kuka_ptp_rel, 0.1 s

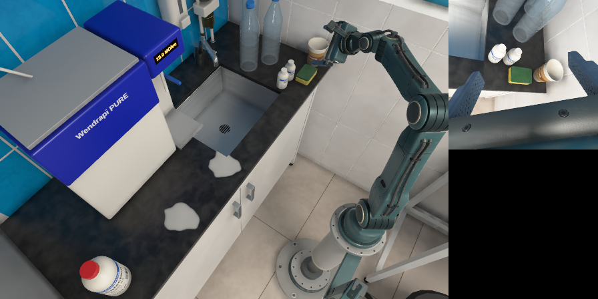R joints 55 10 98 -25 21 120, 404 -381 1220, 72 -34 -60, 15 -77 62, 110. Camera 148 461 1905, 35 -39 -85, -80 -60 -6

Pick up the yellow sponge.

PTP_REL {A1 0.91, A2 3.75, A3 -2.93, A4 -1.52, A5 0.92, A6 4.83}
